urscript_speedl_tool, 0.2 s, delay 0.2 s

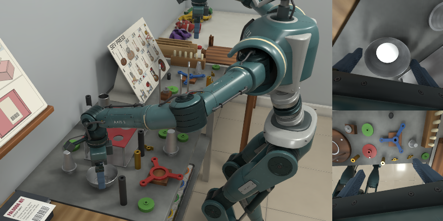R 145 554 1580, -1 100 0, 12 0 99, 110. L -205 783 883, 0 100 0, -22 0 98, 110. Base. Camera 828, 0 53 85, 100 -1 0

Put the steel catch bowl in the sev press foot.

speedl(in_tool([0.000, 0.000, 0.000, 0.00, 0.00, 0.00]), a=5) # right
rq_move(0) # right
speedl(in_tool([-0.001, 0.001, 0.003, 0.00, 0.00, 0.00]), a=5) # left
rq_move(30) # left
set_base([0.000, 0.000, 0.00])
